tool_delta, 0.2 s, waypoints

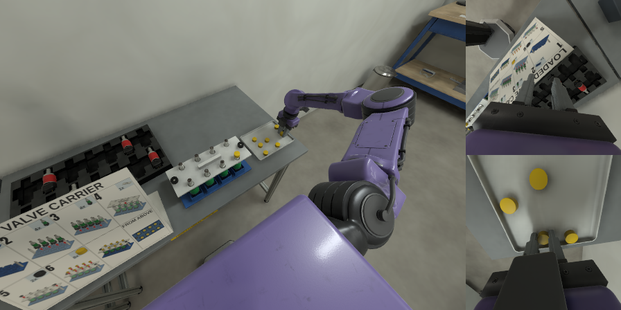R 261 648 578, -1 100 1, -55 -1 83, 23. L -576 338 45, 0 100 0, -92 0 39, 36. Base. Head -33 56. Camera 668, 0 83 56, 100 0 0

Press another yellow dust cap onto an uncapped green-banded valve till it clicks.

R501500494500500500478 B500500500
